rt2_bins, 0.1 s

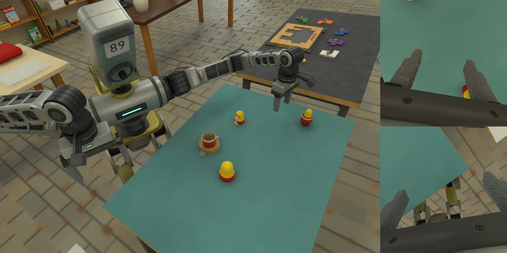R 377 -143 257, 0 0 -100, 0 -100 0, 110. L 311 548 101, 0 0 -100, 21 -98 0, 62. Base. Camera 830 -73 730, -67 28 -69, 46 88 -10

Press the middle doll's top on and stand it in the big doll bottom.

0 128 128 128 128 128 128 0 123 122 128 129 128 133 112 128 128 128
